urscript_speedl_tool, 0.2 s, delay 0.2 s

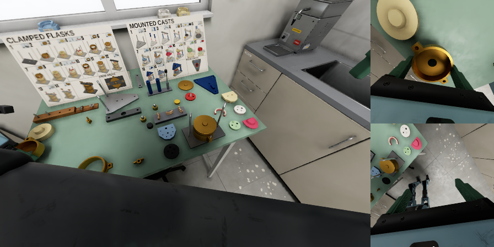R 348 110 181, 0 100 0, 99 0 -14, 110. L -569 411 176, 0 100 0, 90 0 -44, 92. Base. Head 8 54. Camera 1344, 0 81 59, 100 0 0

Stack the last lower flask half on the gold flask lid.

speedl(in_tool([0.000, 0.000, 0.000, 0.00, 0.00, 0.00]), a=5) # right
rq_move(0) # right
speedl(in_tool([0.135, 0.181, -0.061, 0.00, 0.00, -0.04]), a=5) # left
rq_move(64) # left
set_base([0.000, 0.000, 0.00])
set_head([0.00, 0.00])
